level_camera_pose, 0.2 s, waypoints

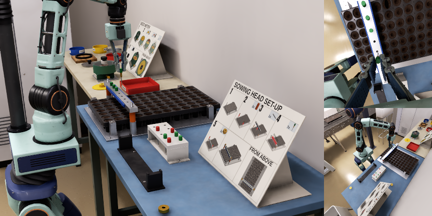R -192 525 2002, 0 100 0, 93 0 36, 13. Base. Camera 1656, -1 34 94, 100 4 0
R452631750500600500593500536013 B500500500

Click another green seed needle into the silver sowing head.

R449633757500600501593500536000
